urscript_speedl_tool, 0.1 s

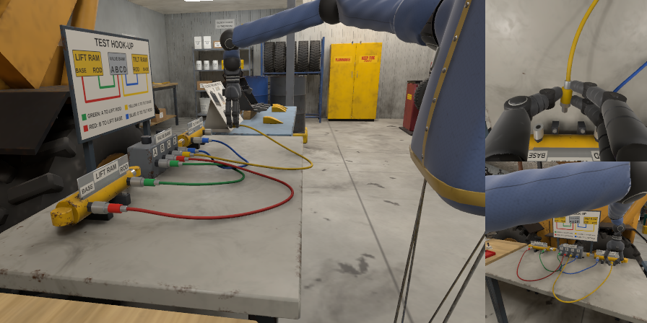R -41 244 1524, 2 100 -2, -20 -2 -98, 12, tips 0 -17 176, 15 16 177, -15 18 178. Base. Camera 354, -1 27 96, 100 2 0

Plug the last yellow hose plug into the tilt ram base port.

speedl(in_tool([-0.119, -0.176, 0.078, -0.03, 0.02, -0.33]), a=5)
rq_move(255)
set_thumb([0.000, 0.000, 0.000])
set_index([0.000, 0.000, 0.000])
set_middle([0.000, 0.000, 0.000])
set_base([0.000, 0.000, 0.00])
